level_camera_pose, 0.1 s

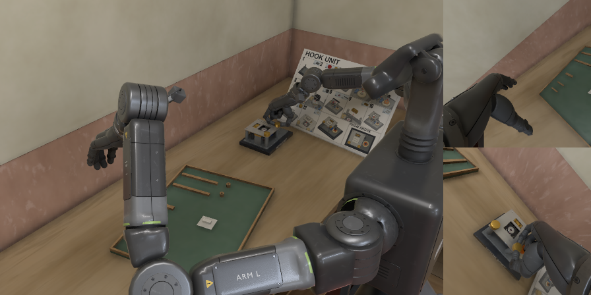R 196 778 1320, 0 100 0, -93 0 36, 8, tips 17 31 106, 18 63 108, 7 45 63, -10 43 56, -22 42 51. L -208 520 707, 0 100 0, 78 0 -63, 96, tips 15 12 123, 21 -106 124, 4 -106 125, -13 -107 122, -28 -104 102. Base. Camera 845, -1 55 84, 100 1 0
R549695580500600500407500536008t500500500i500500500m500500500r500500500l500500500 L448630427500600500578500437096t500500500i500500500m500500500r500500500l500500500 B500500500

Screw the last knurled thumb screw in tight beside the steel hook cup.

R549695580500600500424500564000t501507497i501492497
